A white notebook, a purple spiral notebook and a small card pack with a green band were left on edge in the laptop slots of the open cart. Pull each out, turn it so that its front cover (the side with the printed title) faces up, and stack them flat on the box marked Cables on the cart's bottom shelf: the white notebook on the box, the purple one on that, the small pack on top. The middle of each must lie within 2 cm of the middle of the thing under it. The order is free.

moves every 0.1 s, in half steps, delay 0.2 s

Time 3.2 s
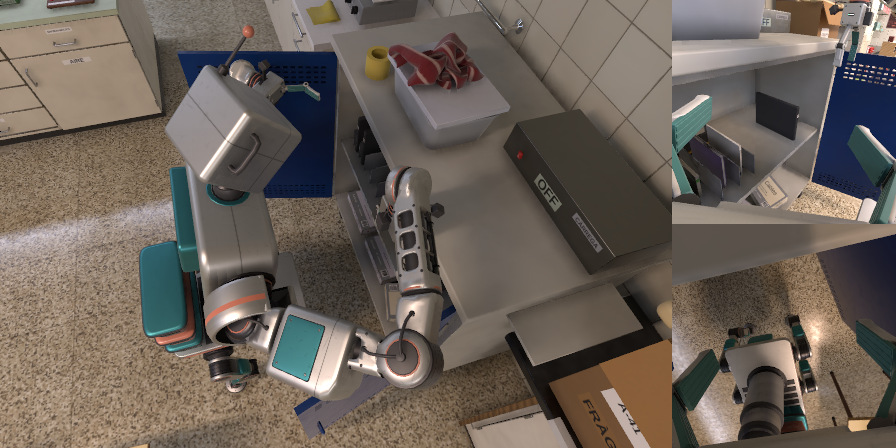C559 R543733378500600500529500404144e539681295 L481728493580507440440513421144e412801505

hold
R500494500 L500496500e489494501
R497484499e492482498 L497484499e471482505
R497468499501500497500e483466498 L497470499501500497500e454464507
R496452500e476450497 L495454498e446446509
R497442499e474438498 L497442499e447436511
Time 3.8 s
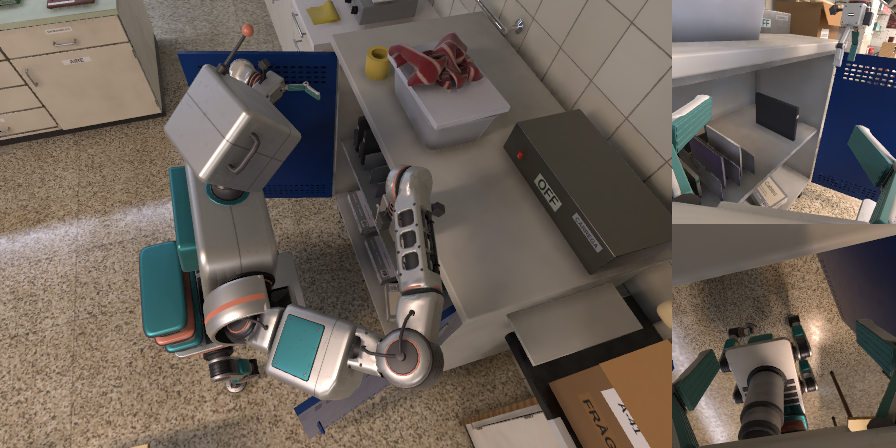C559 R543730378500600500529500404144e538679295 L481725493580507440439513422144e408798506

R500432500e473430501 L497434499e452426517
R500438500e476434502 L500438500e459428513
R500444500e480438502 L500444500e465434508
R500452500e484444500 L503450501e470438503
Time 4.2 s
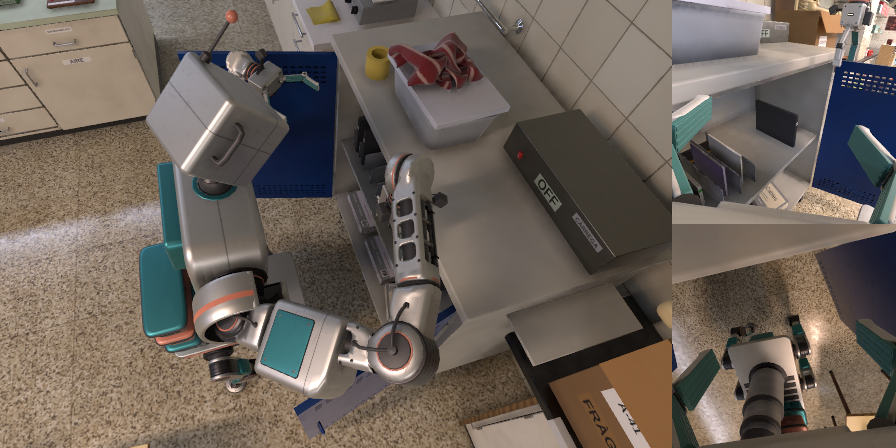C559 R542718378501600500529500404144e533668295 L481713492579506440439514422144e400786509

R502450499e485444501 L503450501e471438502
R503450501e487444501 L501450502e472438504
R503452501e489446501 L501452502e476440502
R503454501e492446502 L501452502e477440504
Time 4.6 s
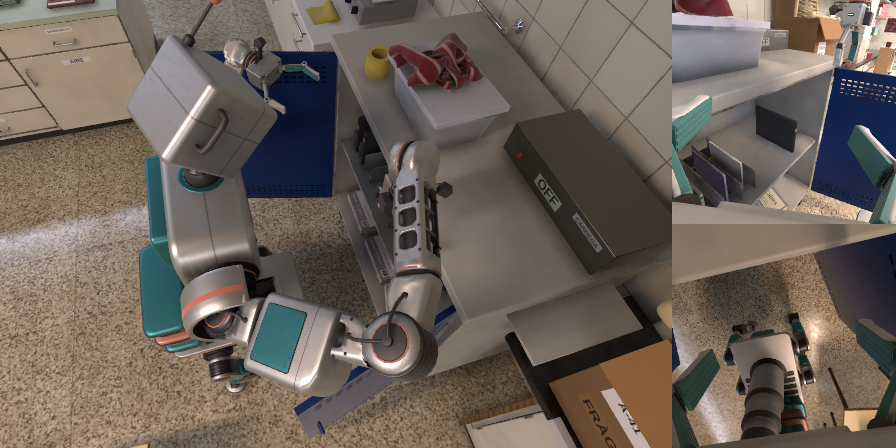C559 R542711378501600500529500404144e531658295 L481706492579506440439514422144e395776509

R503456501e494450501 L502454499e478442501
R500456500501500502500e496450502 L502454499499500503500e479440503
R500452500e496448502 L502452499e479438503
R500452500e496446502 L501450502e479436503
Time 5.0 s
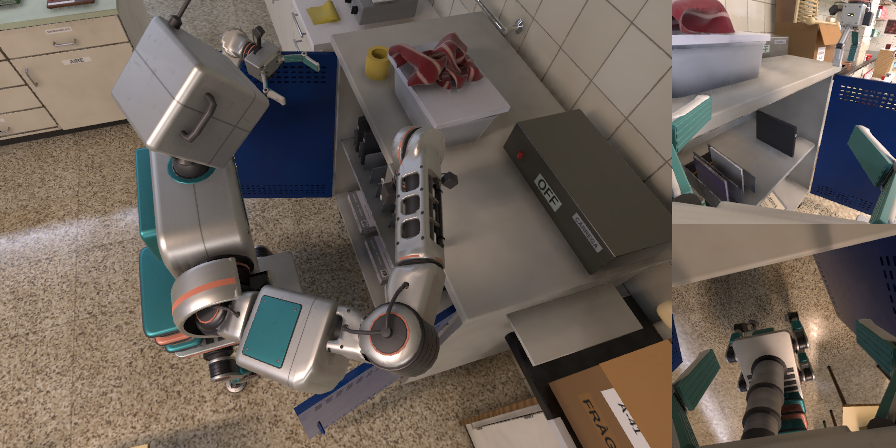C559 R543703378501600500529500404144e529649295 L481698492579506440439514422144e391766510

R502450499498500501500e499444503 L501450502e476436502
R500450500e499444503 L501450502e474436503
R501452502e501448502 L500452500e473438501
R501460502e504454498 L500460500e473442497
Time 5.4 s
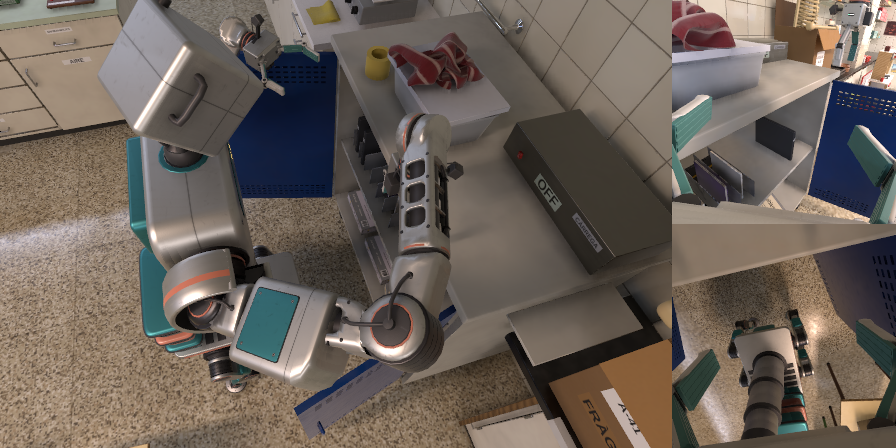C559 R543694378500600500529500404144e529640296 L481689493579507440439513422144e388755511

R500472500e504468498 L500472500e475456496
Re501482497 Le481474499
hold
hold
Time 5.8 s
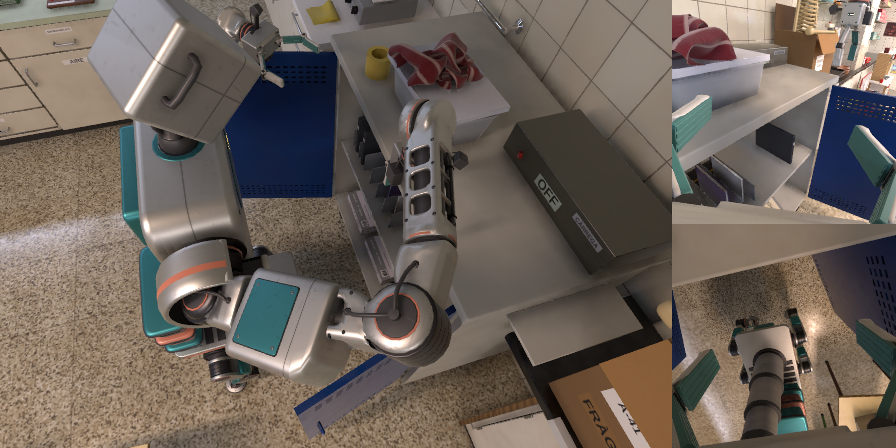C559 R543689378500600500529500404144e529633296 L481684493579507440439513422144e383746510

hold
hold
R481488515509498500500 L498504508505502509500
R463476532519498501500 L494510519512502518493
R437460551530496501500 L492516527518506529500
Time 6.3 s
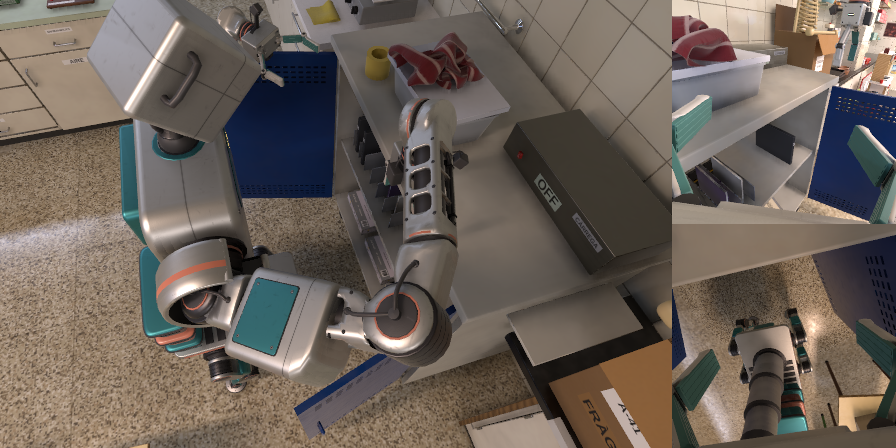C559 R542689378500600501530501404144e529633295 L481684493579508440439513422144e383746511

R423452559537496505500 L492516532522508536487
R409448559541494507500 L497512527523510538500
R405446552543494511500 L503506521524512539493
R401442543544492514500 L516504507523516538500
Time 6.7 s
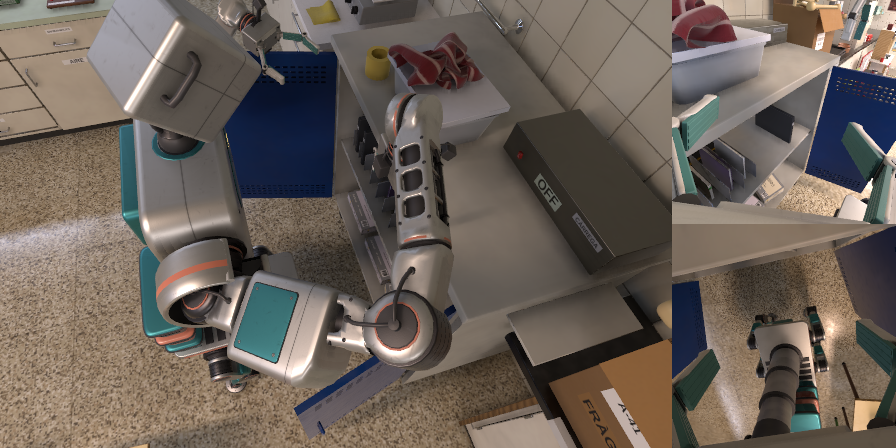C559 R532682386499599517531516406144e530636293 L480686497574526439435510425131e380732524

R397438534545490516500 L529502491521522539489
R395436521544488517500 L550512466515526535500
R397432509542488518500 L564528446509528534490
R400428493542486518500 L573552433500524525500
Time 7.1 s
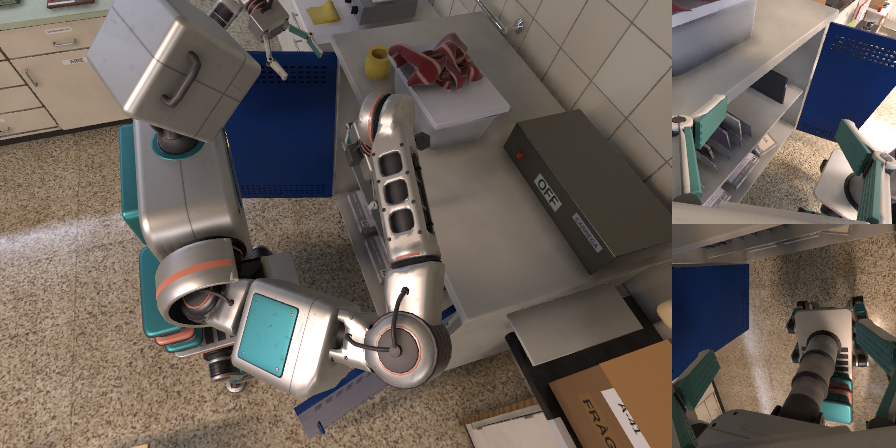C559 R515673394491591540534541415144e530642287 L483687498559549436425504434113e384708540

R406424479543486515500 L572572428490518519490
R417422461543484513500e475544425 L566594434481508511500
R427420447543486511500 L559608442475498505490
R443422429543488508500 L549620457472486499500
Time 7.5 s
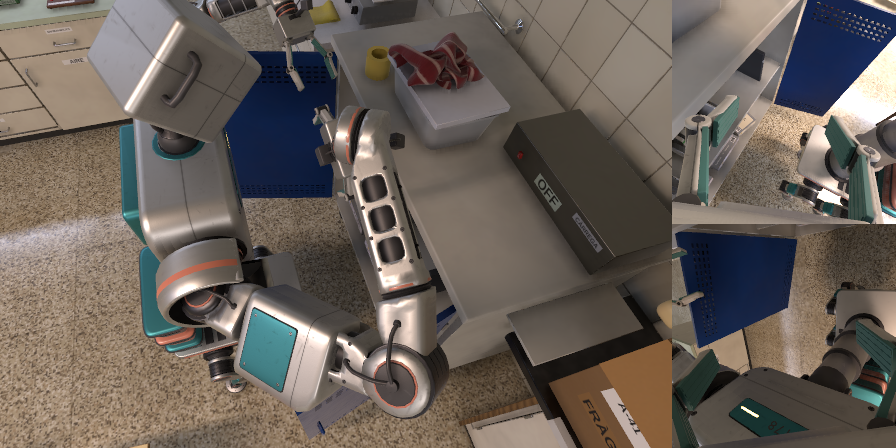C559 R497659392479576562536565433144e528648278 L496698485539557428416490446093e390681548

R456424417541494505500 L542628468472476495491
R473430405540498503500 L531634481475468491500e485570497
R483436400538504502500 L522636490478462489491e465608490
R494446394537510500500 L511636496482456487500e446628477
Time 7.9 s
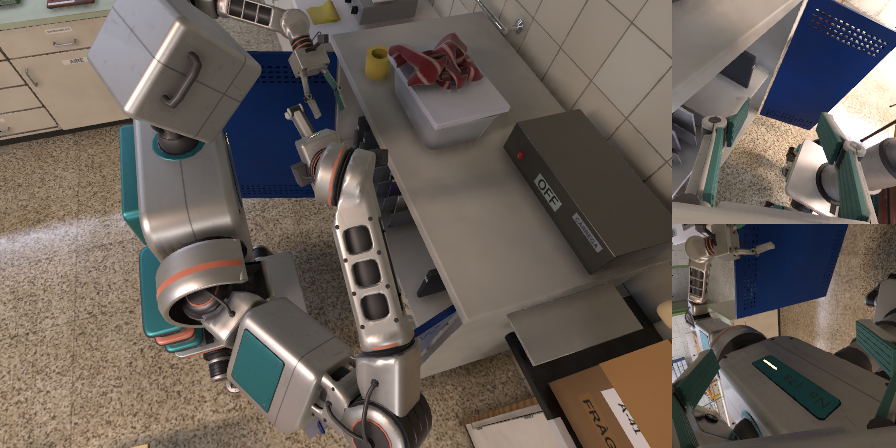C559 R489646379475558578536580452144e518657260 L503719479547545424422482441073e392674548

R501454390534516500500 L504634498484454488491
R507460384531522499500 L498628496490452490500
R506464382527526499500e281542401 L497624495495452491492
R504468383525530500500e268538427 L500620491501452493500
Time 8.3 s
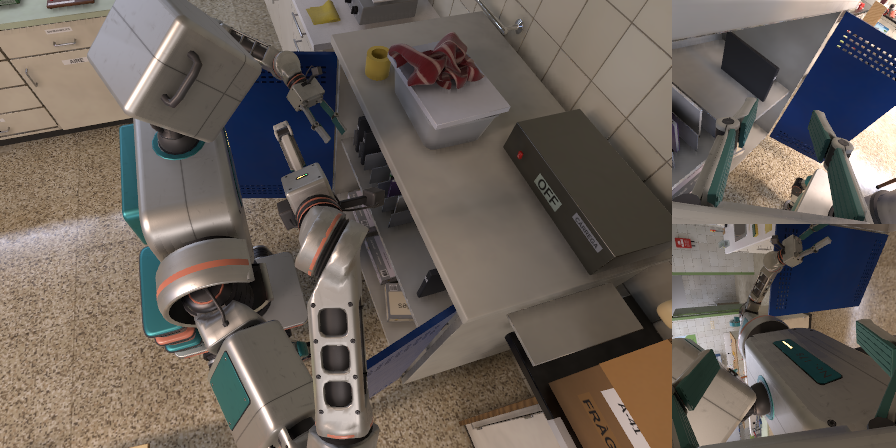C559 R488638363480542588533588466144e493668239 L505739479565534433435480427055e382696543

R498470385521534500500e281544454 L506614485503452494491
R492472390518536499500e309548480 L517602481504454495500e515568478
R484472397513536499500 L525592479505456497500e532570480
R473466410508538502500 L538586481509456500500e548582476
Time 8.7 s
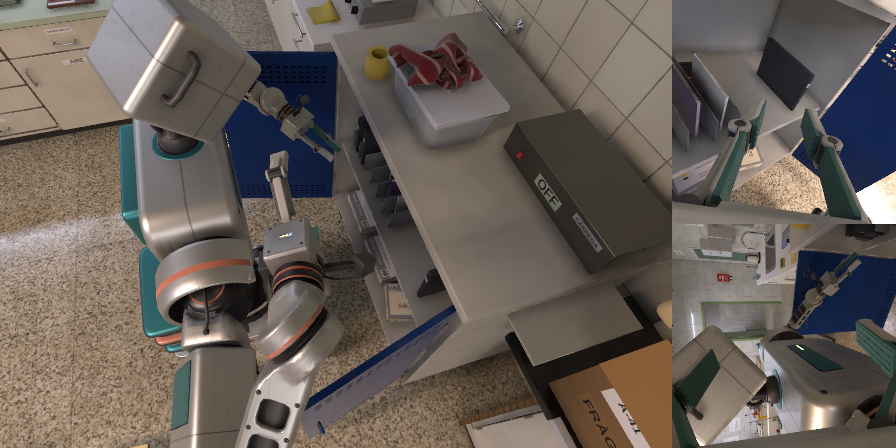C559 R489633343497529596528592473144e455675230 L505759477583530453457481412038e378711537

R458454420502542504500 L554586477512456505500e562604459
R445440441497546504500 L573584476512454509500e578622443
R433426466491546505500 L592582472513456516500e593630424
R432418501488542507500e421410523 L606574473512458521500e610628410
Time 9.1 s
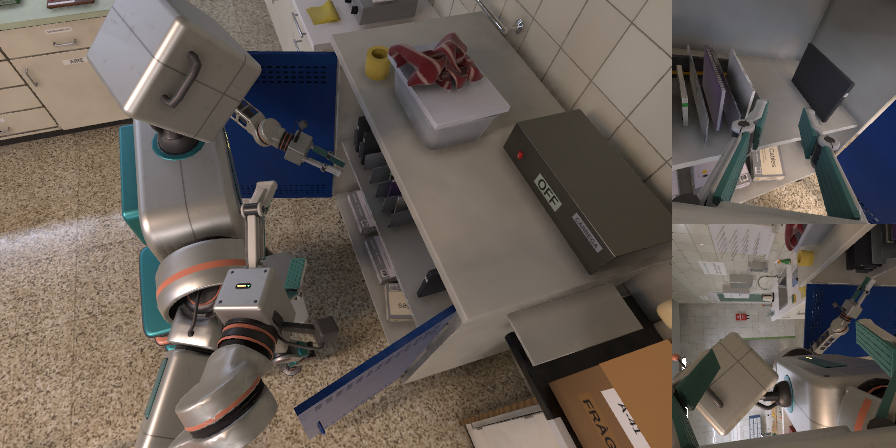C559 R482625326523525594520594471144e435679231 L514775473593532481485486402038e387728530

R439414531486538508500e408378537 L616564475510460526500e625616399
R452422554488532507500 L619552476509460529500e635600393
R466432562490526508500e433386548 L618540478508462532500e643582387
R480454550494518506500e470420533 L608526480507468533500e635560389
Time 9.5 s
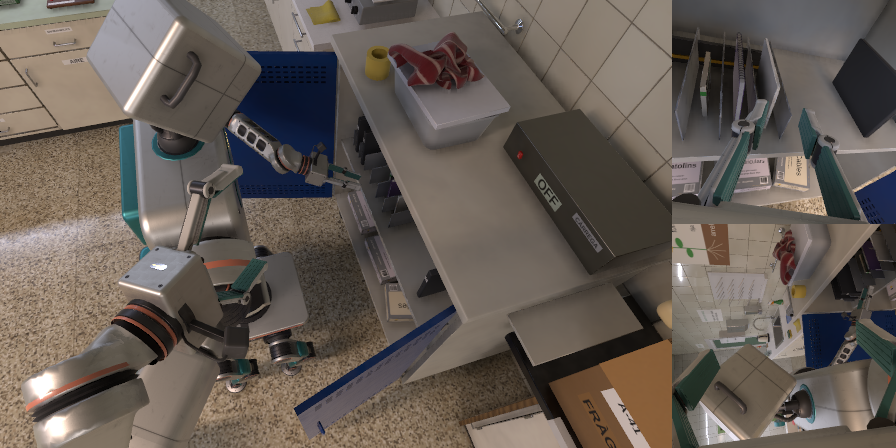C559 R473613327542532585509592461144e419661237 L531786469591542503507491401038e407749514

R492474527 L593514483506474531500e620540399
L564506488504482523500e587522427
hold
hold
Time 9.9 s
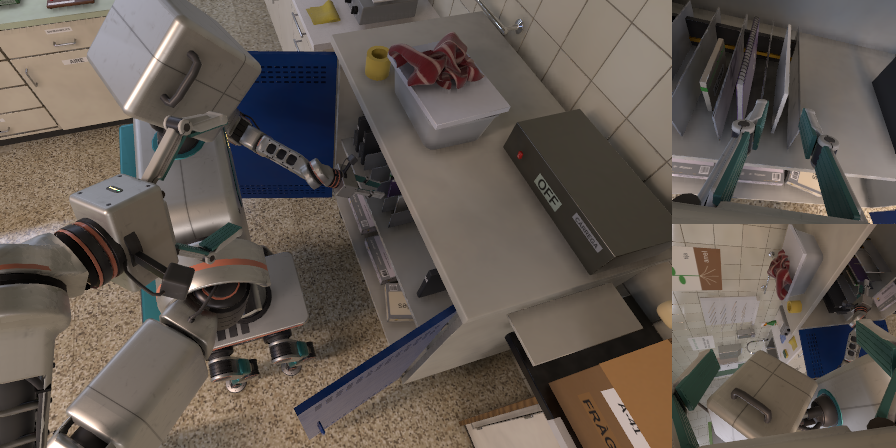C559 R469605335550538578501590456144e415650242 L550790465579558521527499404038e428757497

R499500503 L501500502501498502500
hold
hold
hold
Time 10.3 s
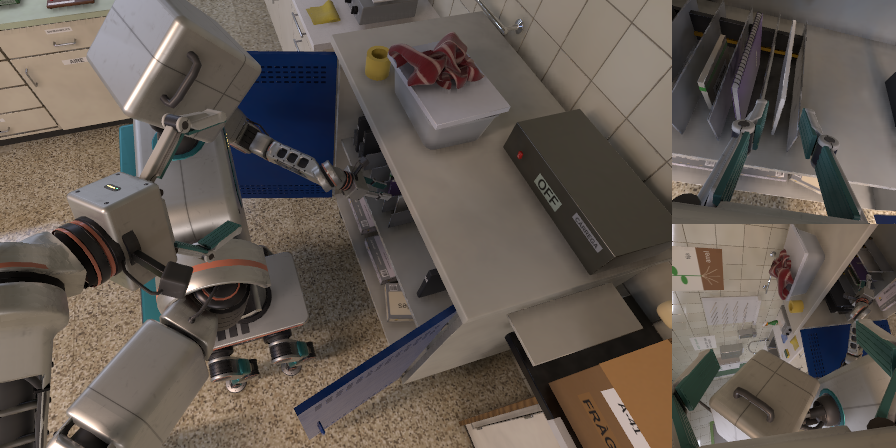C559 R469605335550537579502590457144e415651241 L551791465577559523529500404038e430758495

hold
R500502500e517502493
R500508500e532506487
R500514500e544514480 Le499512503
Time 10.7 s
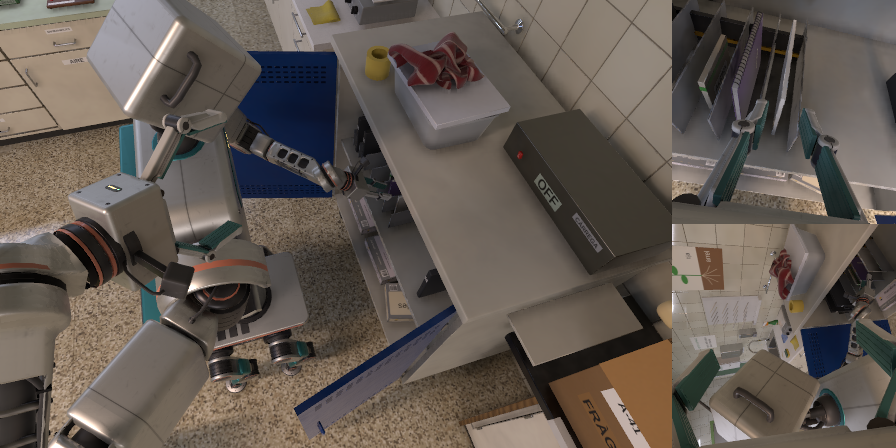C559 R469605335550537579502590457144e416651241 L551790465577559524529500404038e430758494

R500520500e545520482 L500498500e501518502
R500526500e543526483 Le504524503
R500530500e541530487 Le503530501
R502536499e539534488 Le504534500
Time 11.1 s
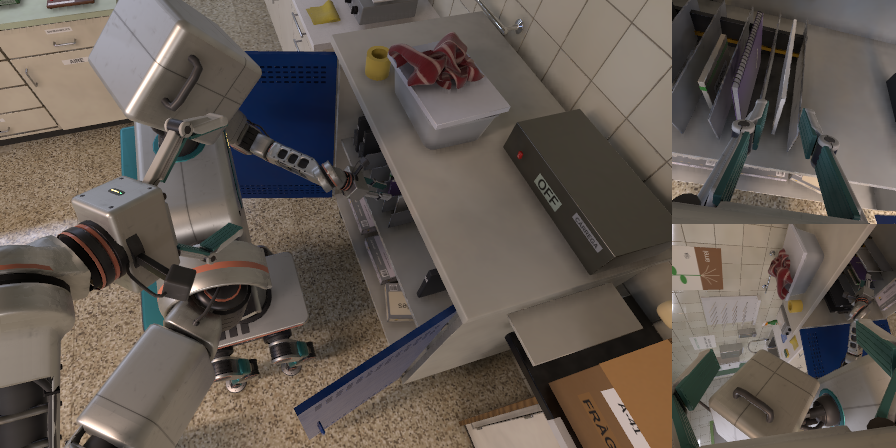C559 R469608335550537579502590457144e423654238 L551791465577559523529500404038e430760495

R502540499e535540490 Le506540499
R500546500e535544492 Le509546500
R501550502e533548493 L500498500e511550499
R503552501e532550496 Le511552496
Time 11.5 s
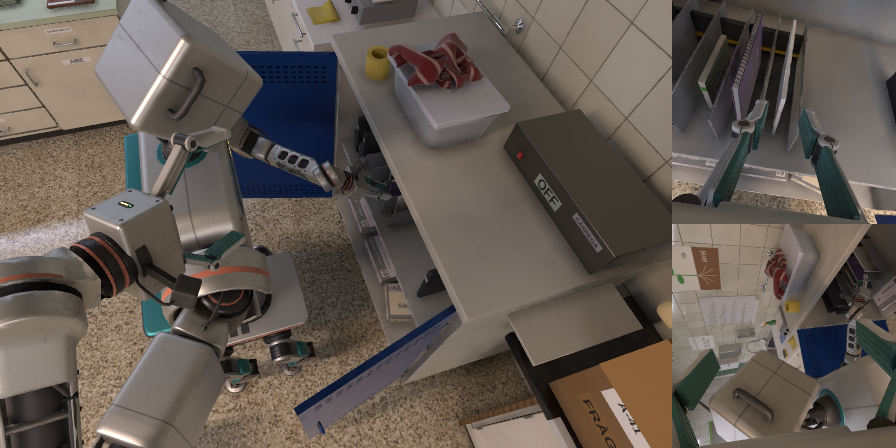C559 R469615335550537579502590457144e430660236 L551790465577559523529500404038e431767495

R503554501e532552496 Le513554495
R503556501e532554496 L503498501e515556494
R503558501e531554499 Le517556493
R503558501e531554499 Le518556490
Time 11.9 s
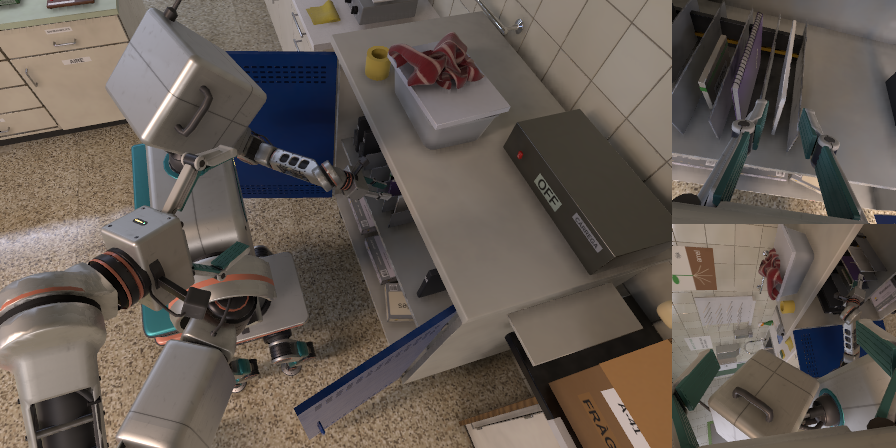C559 R469624335550537579502590457144e435669235 L551790465577559523529500404038e433776494

R503556501e532552501 Le519556489
R503554501e530550501 Le520558487
R501552502499500503500e531548503 Le522560486
R503548501e528548505 Le524560485
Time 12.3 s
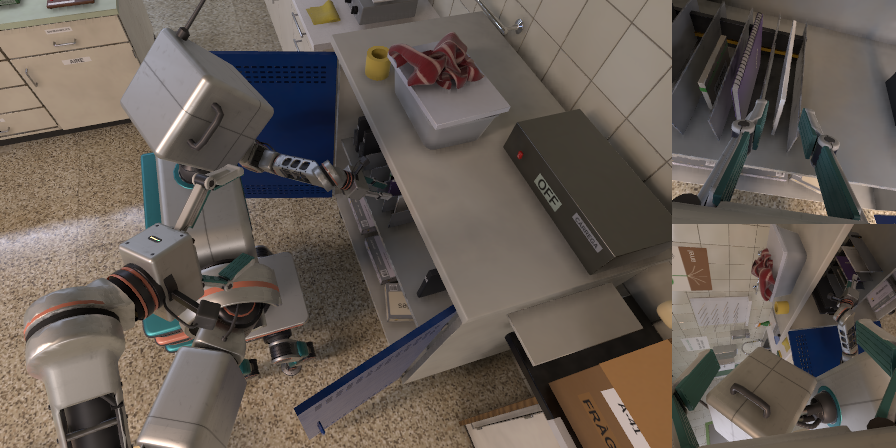C559 R470633335550537579502590457144e441679235 L551790465577559523529500404038e437785492

R500544500e526546506 L500500500e524562482
R500540500e523544508 Le527562478
R497536499e523540508 L500502500e522554479
R497532499e521532505 Le520544482
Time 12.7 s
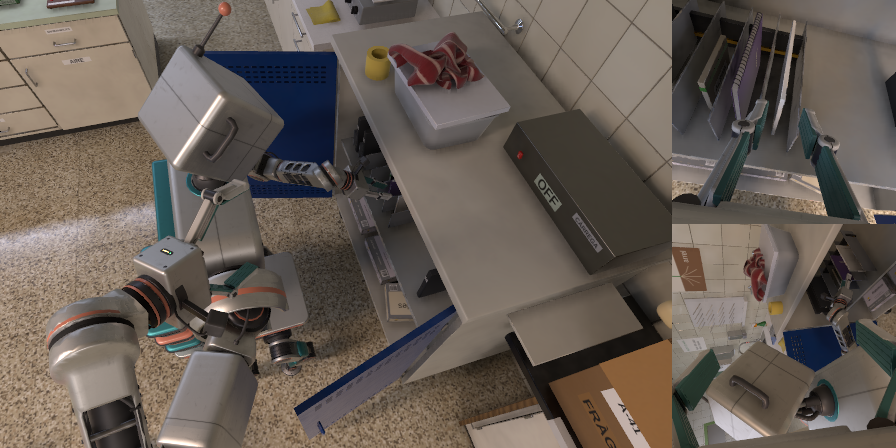C559 R470642335549537579501590457144e445686236 L551790465577559523529500404038e441795489

R497524499499500498500e520526503 L500502500e514532488
R497518499e517520502 Le510522490
R497512499e513514499
R497506499
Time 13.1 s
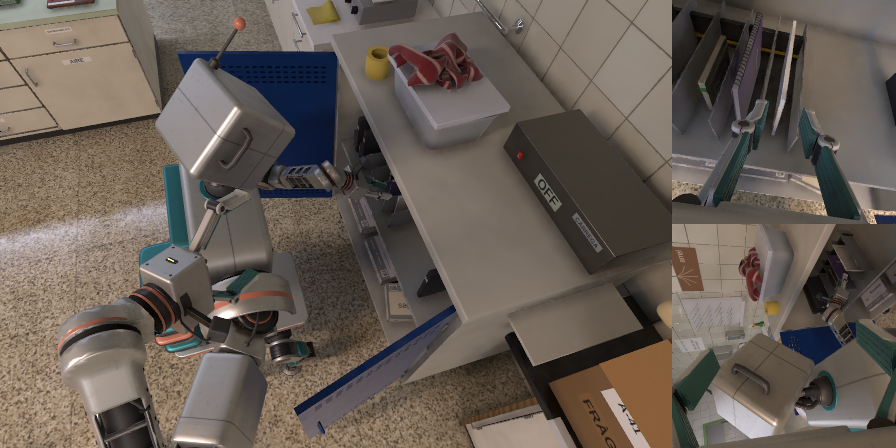C559 R470646335550537578501590457144e448691237 L551790465577559523529500404038e444802486

R497502499500500500500
hold
hold
hold
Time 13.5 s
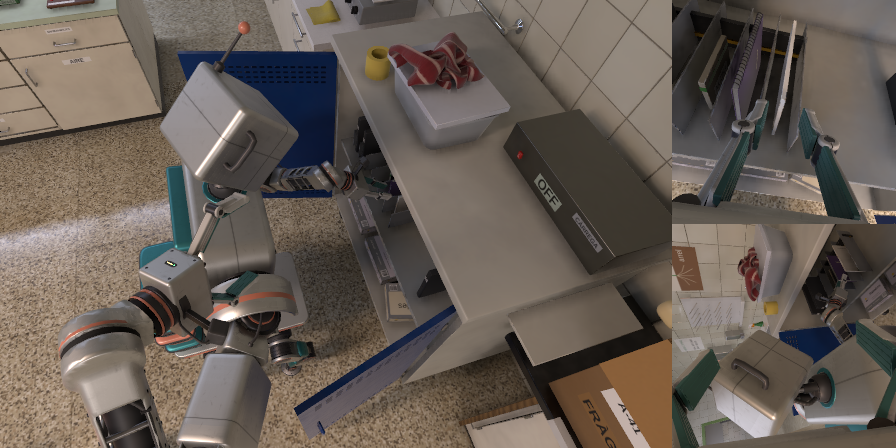C559 R469647335550537578502590457144e449692237 L551790465577559524529500404038e445803486

hold
L503504501
L516518505
L534536511
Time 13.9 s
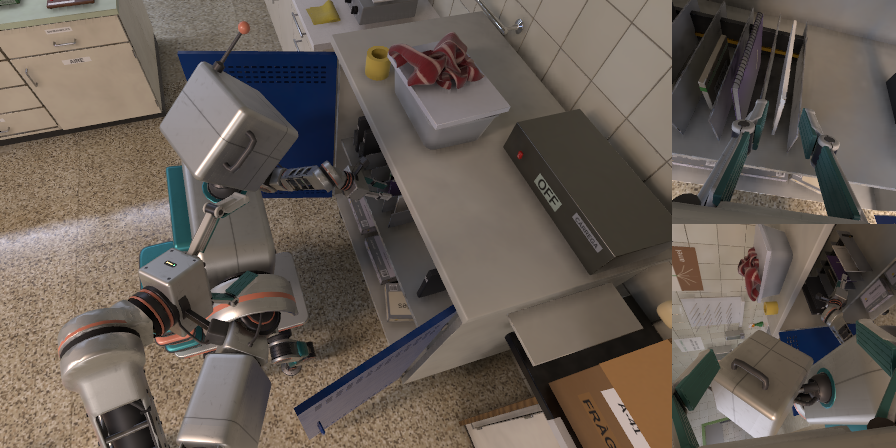C559 R469647335550537578502590457144e449692237 L551790465577559524529500404038e445803486

L553556517499500498500
L563568520
L566568521
L563560520
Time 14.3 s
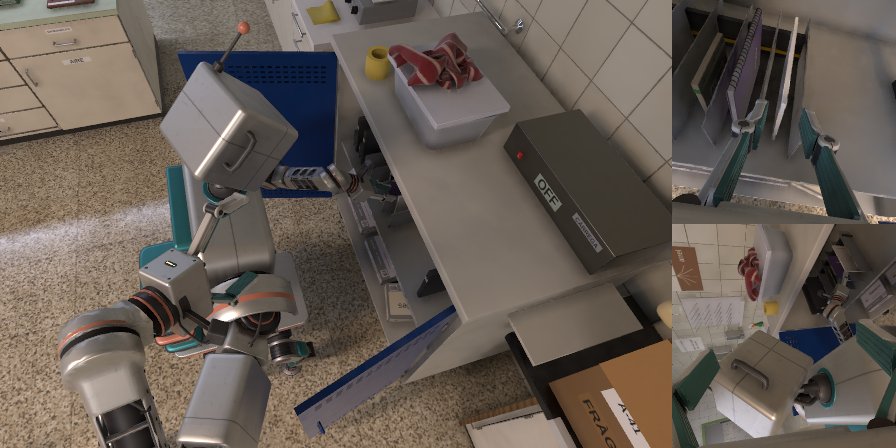C559 R469647335550537578502590457144e449692237 L560800468577559524529500404038e446801491

L558552518
L553544517
L545538516
L539530513
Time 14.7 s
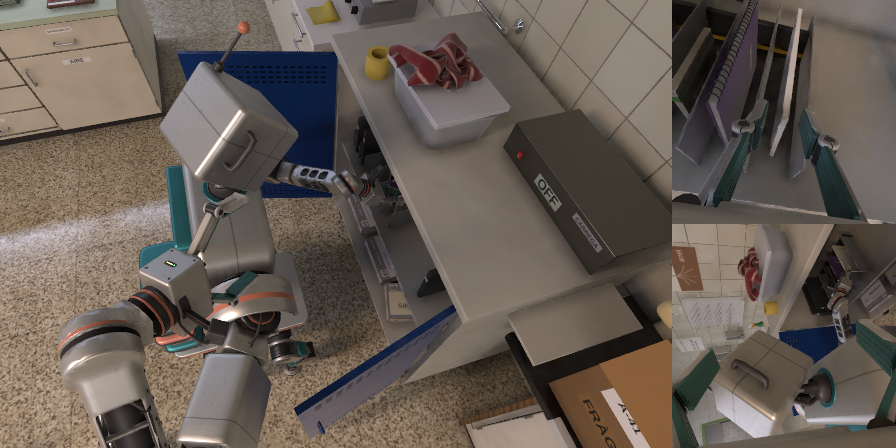C559 R469647335550537578502590457144e449692237 L569808470577559524530500404038e450798494

L524520507
hold
hold
L500500500502500499462
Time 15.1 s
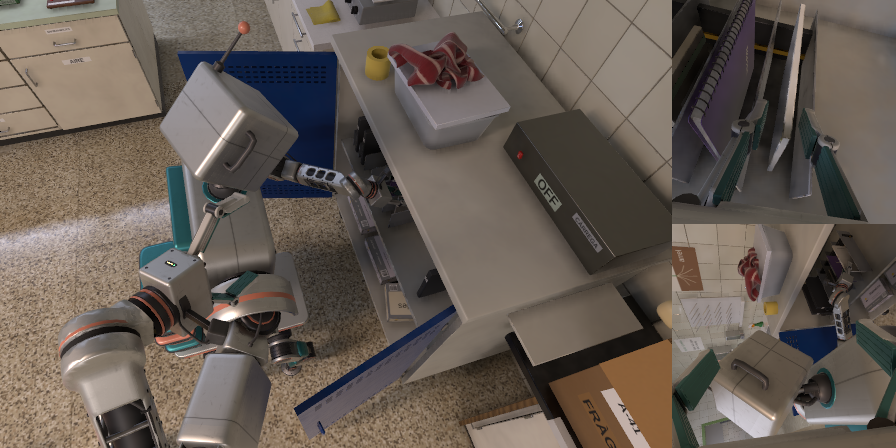C559 R469647335550537578501590457144e449692237 L574811472577559523529500404038e452796495

hold
hold
hold
hold
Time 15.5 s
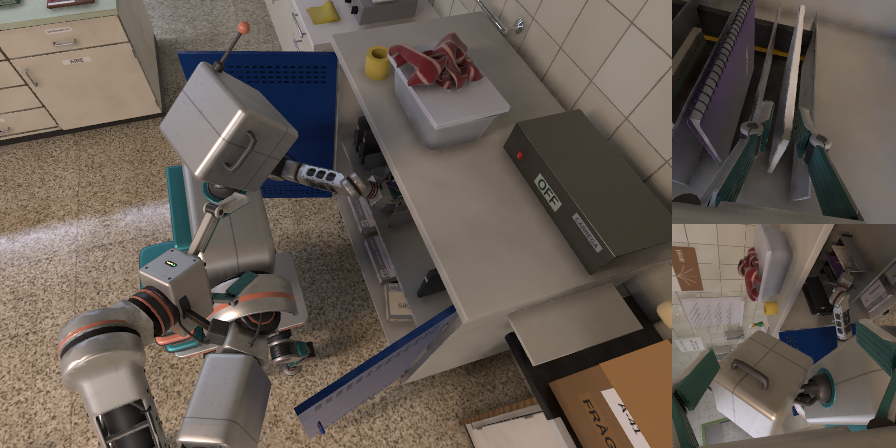C559 R469647335550537578501590457144e449692237 L574811472578558524529500404007e452797495

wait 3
L489492497499500498500
L477482492500502496500
L459468488501502490500
L443456483505500484500
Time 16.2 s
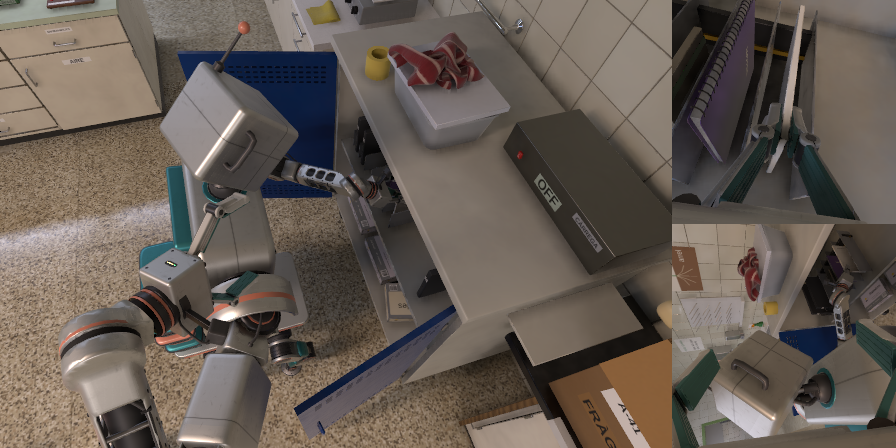C559 R469647335550537578501590457144e449692237 L572810471578558523529500404007e451797495

L426450477507500476500
L415444474509500467500e413522507
L408442471511500462500e403520510
L404442471512500459500
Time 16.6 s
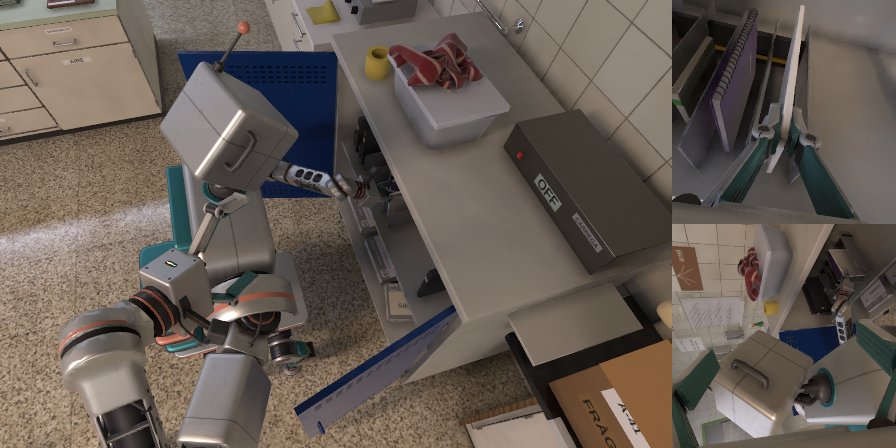C559 R469647335550537578501590457144e449692237 L562803468585547525529500404007e441800497

L405442468512500459500
L406444470513500461500
L415448474510500465500
L429456480509500470500
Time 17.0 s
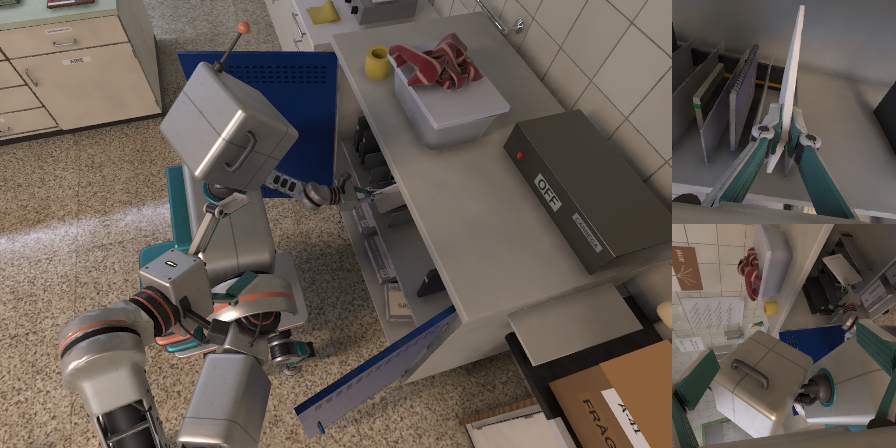C559 R469647335550537578501590457144e449692237 L543792463594522528528500404007e425802499

L457472487506500481500
L480486493
hold
hold
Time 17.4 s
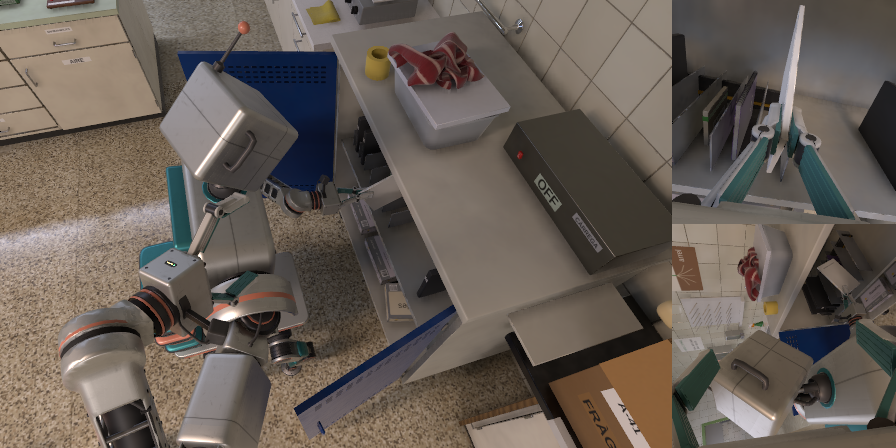C559 R469647335550537578502590457144e449692237 L536787460595511528528499404007e417801500

L500500500502500499500
hold
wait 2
R492502514499500494500 L476508490493504495500
R483502528497500490500 L449516478483510489500
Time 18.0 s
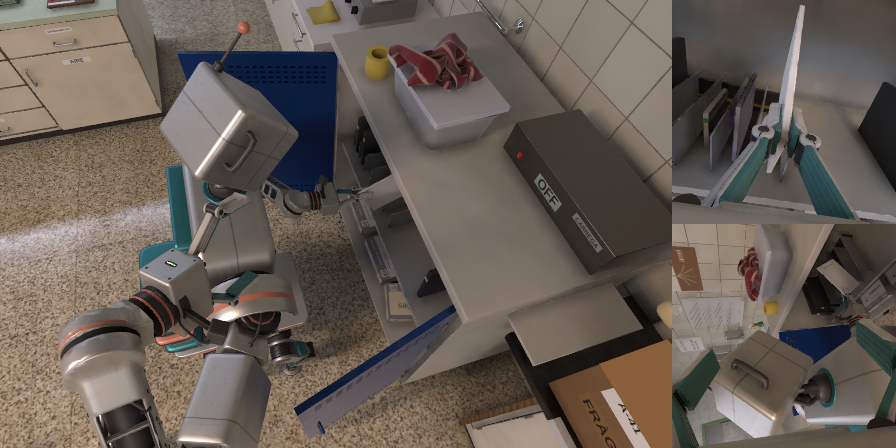C559 R469647335550537578502590457144e449692237 L536787460595511528528500404007e417801500

R464500538495500482500 L415530467473516485500
R449498540495502478500 L398540465466520484500e403458549
R440498536497500474500 L391554469464524488500
R433498532497500474500 L390564474463526491500
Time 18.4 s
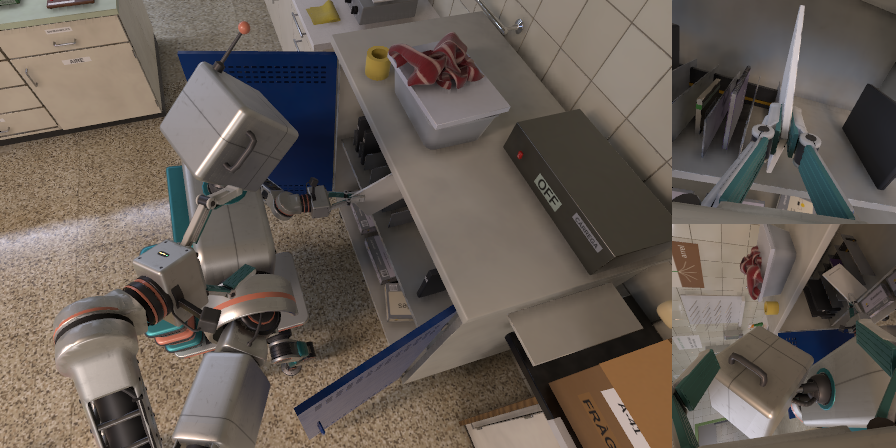C559 R463647341554534577510588454144e444690238 L522792455598507518519483403007e405798505

R431498529498498476500 L393574484461528496500
R429498525498496476500 L396584493462528501500
R426498520498494476500 L404592505462530505500
R426498515498494476500 L411598512464528509500
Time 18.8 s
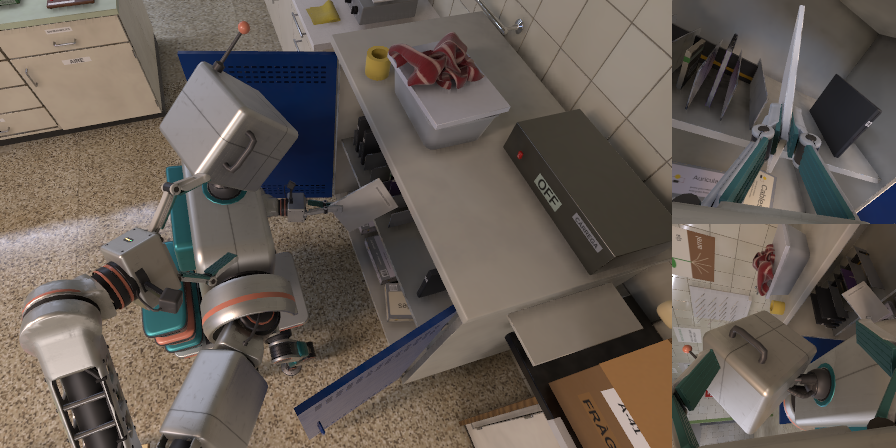C559 R453647345558528577522586453144e437689240 L506803453600507503505464407007e390785517

R429504516498492476500 L422604520464528513500e492428564
R430508522498492476500 L430610527465526519500
R434512529498494476500 L445612533467526523500
R437514535496496477500 L457614538468524525500
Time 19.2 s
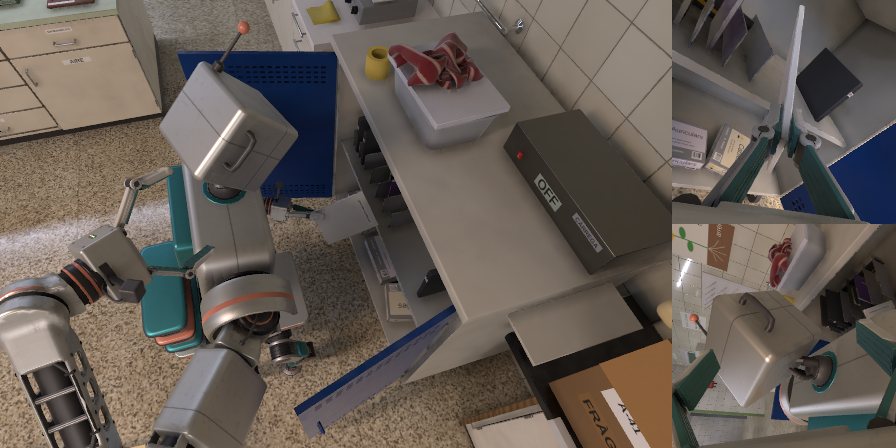C559 R441647348558520579536581453144e432691241 L492820455598512484493445417007e387773528

R435514536497498474500 L472612540467520527500
R433512532497496474500 L486610542467518532500
R431510529499496473500 L503606539468516533500
R428510523499494473500 L517604539469514535500
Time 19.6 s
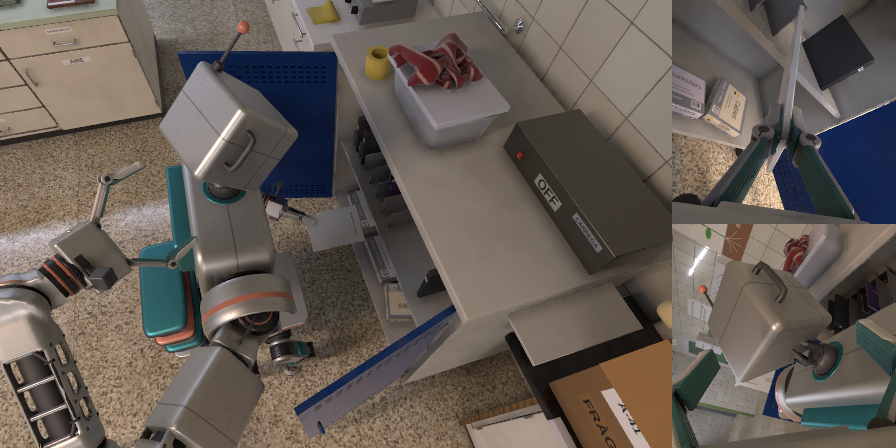C559 R430649354560513579548574452144e425692244 L486840462592521468492429430007e390768533

R429510521499496473500 L535598535469510535500
R426510515497494474500 L554592532469506535500
R427510513497494474500 L574582523466504534500
R427510508498494476500 L594574517466500534500
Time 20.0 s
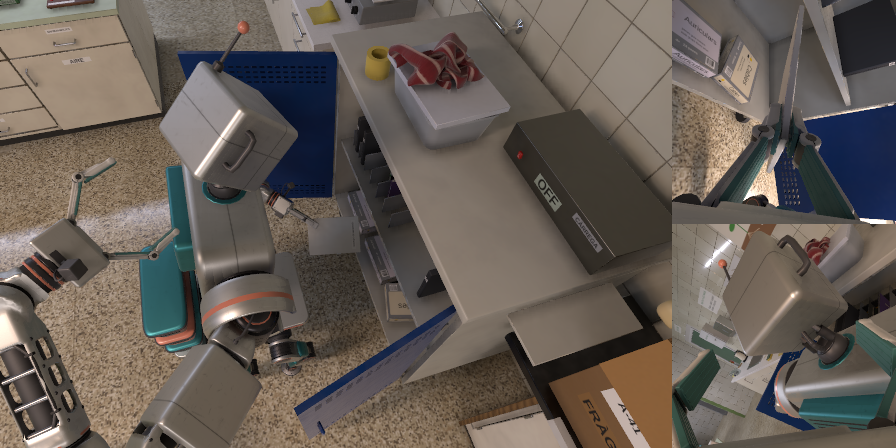C559 R418651358559504581560565453144e419694246 L491857467584532456503417445007e400770535

R435510506497494479500 L611560507467496532500
R446510502498494483500 L624546498471494530500
R466508500499496489500 L630530488472492524500
L631518480475490521500
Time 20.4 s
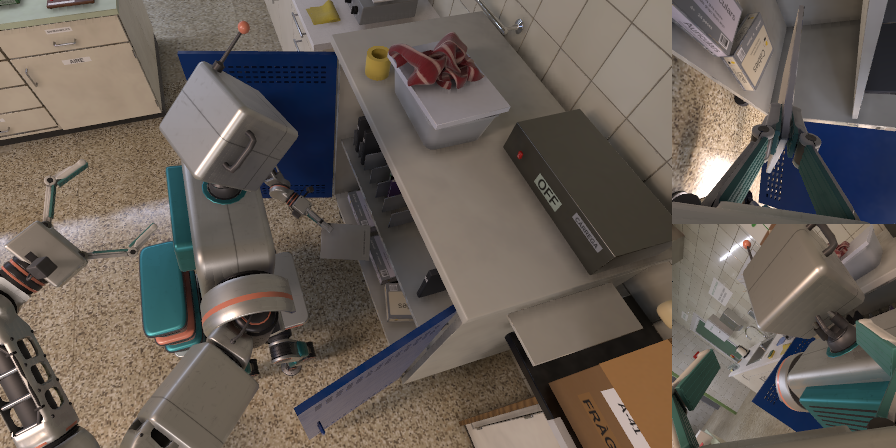C559 R406653359556498583570555454144e415696248 L508868469577538449519410462007e417776533

L618508478479490516500
R498500501 L599502480483490511500
L563500486490494508500
L530498493495496503500
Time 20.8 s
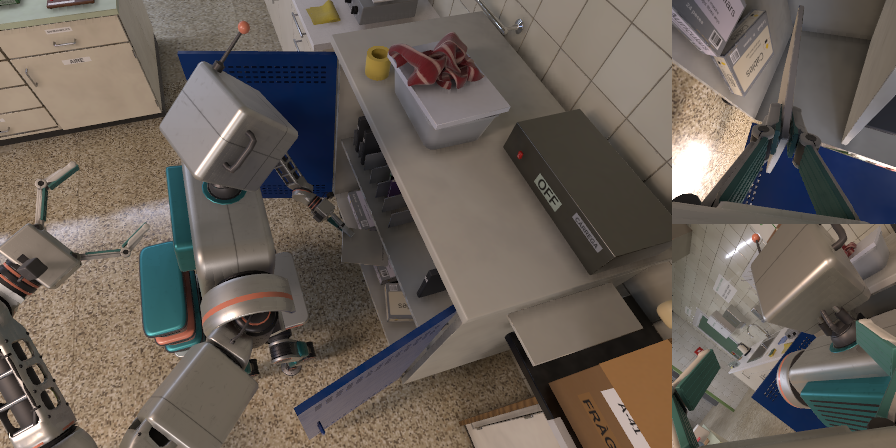C559 R404653359556496583571554455144e415696248 L529871466576539448531408475007e434779528

hold
hold
hold
L499500498
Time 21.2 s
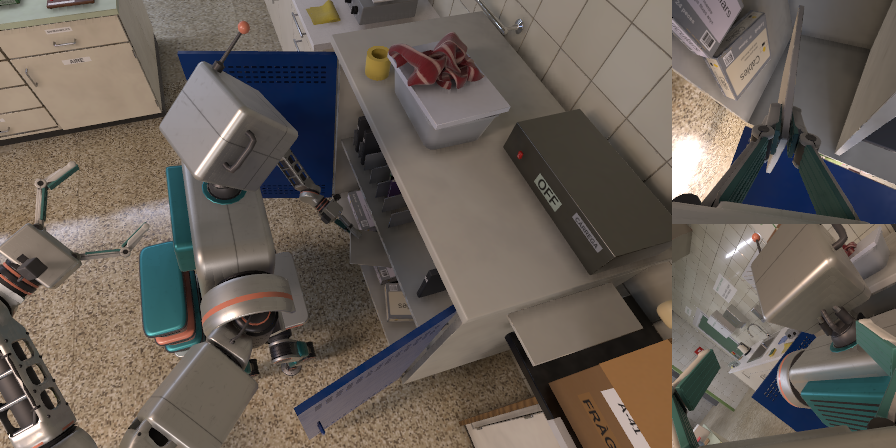C559 R404653359556496583571554455144e415696248 L533871465576540449533408478007e437780526

R503504501e505506502 L496510497498500501500e504506503
R508514502499500503500e512512505 L492526498e508518507
R511530503e521522509 L489546497e510534510
R514544504499500503500e527534512 L490560499498500501500e511548512
R511558503499500503500e530544513 L492570498498500501500e515558510
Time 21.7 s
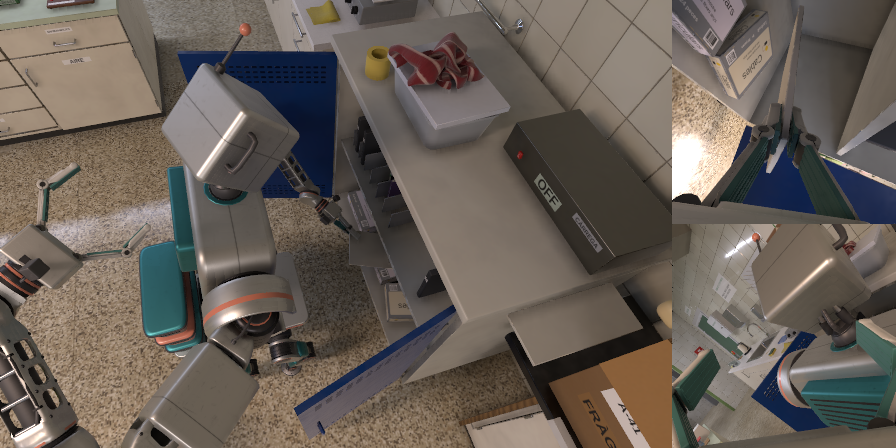C559 R405655360556497583570554455144e416698248 L532874464576540448533408478007e438783527

R508560502e531546515 L495570498499500503500e513562511
R506558503e529546516 L495568498e509562513
R504554503e528544519 L496560500e506560515
R504552503498500501500e527546520 L496556500e504558516
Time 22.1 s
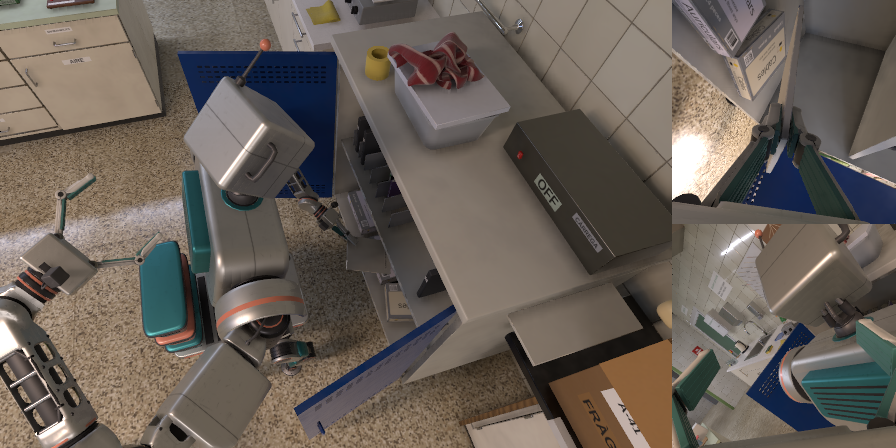C559 R407666360556498583570555454144e422705251 L530888464575541448535409478007e440793529

R502552499e525546520 L497552499e504558516
R500550500e523546521 L499550498e504558516
R498550501e523546521 L502548499e502556517
R496552500e521548522 L503548501e504556516
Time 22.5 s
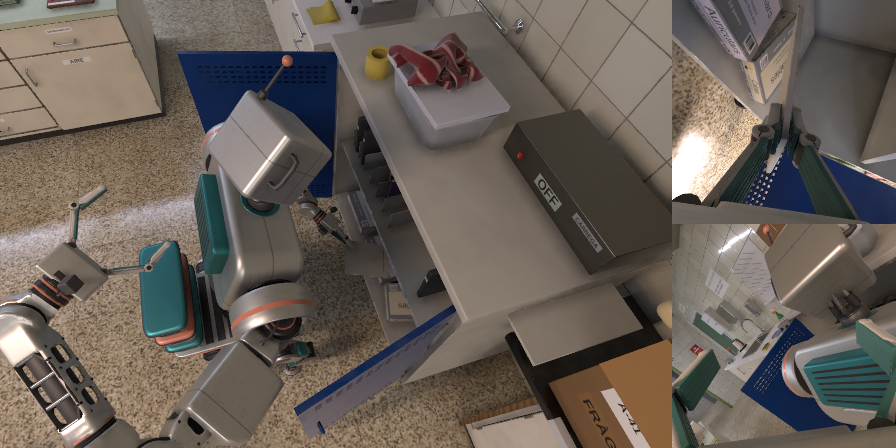C559 R408675360556499583569555454144e426713254 L529897464575541448535409478007e441803531

R495554498e521550522 L504546500e503556514
R492556498501500497500e519552522 L508544502498500496500e503556514
R489556497e515554524 L509540504e504554516
R486552496503500496500e512554525 L512532505500500496500e503550519
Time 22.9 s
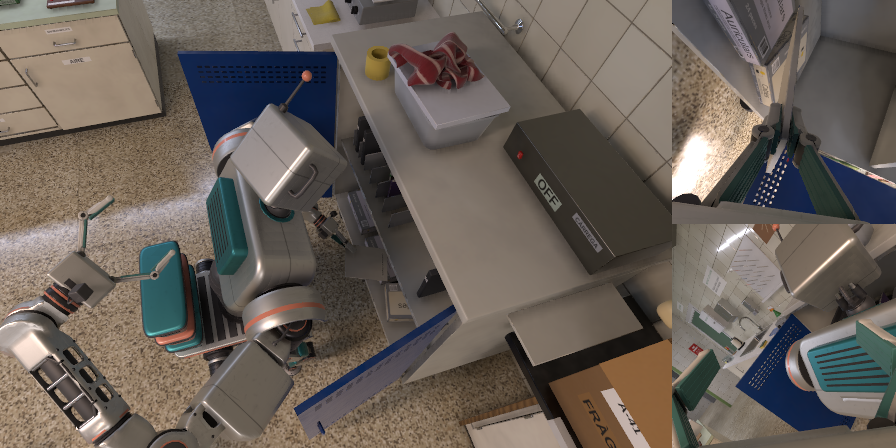C559 R407684360556499583570555454144e429721258 L530906464575541448535409478007e441812534

R485540494501500497500e508548523 L514518504502500495500e501540518
R484526495502500495500 L516502505
R489512497501500497500
hold
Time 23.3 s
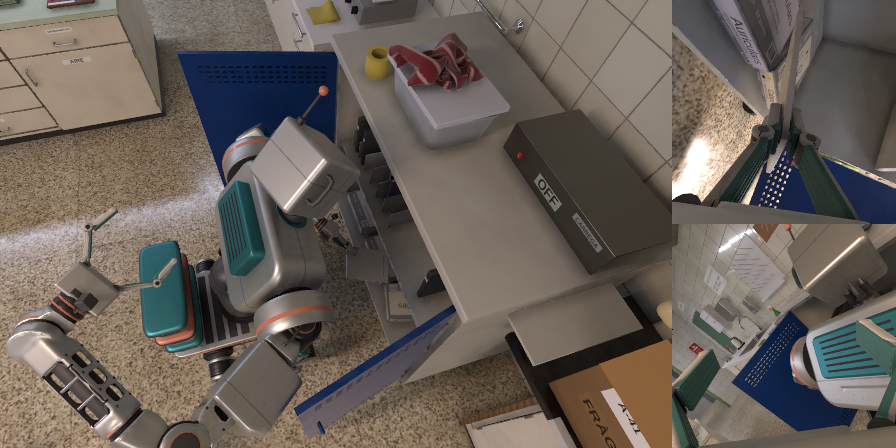C559 R405690359556497583571554455144e431729262 L532909465576540448533408478007e442819537

L496502497499500498500
L496504497
hold
R500500500
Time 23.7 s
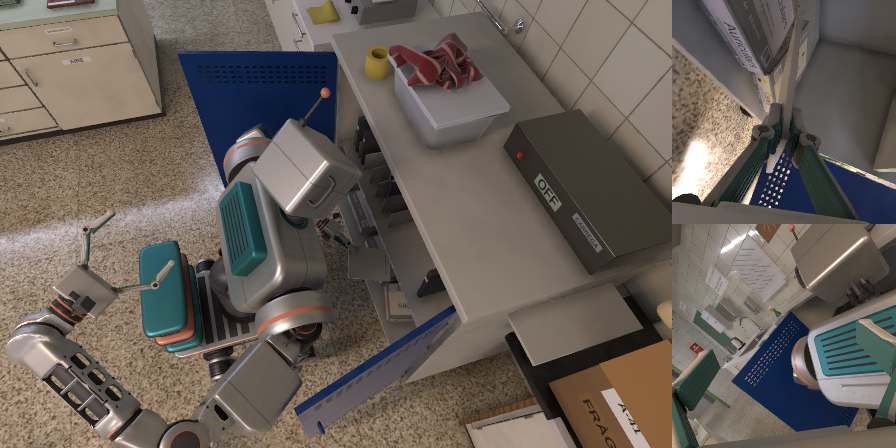C559 R404691359556496583571554455144e431730262 L533908465576539448532408478007e442819537

L511504491
L530506476499502498500
L557510459496502497500
L578512446495504496500
L589514437495504496500
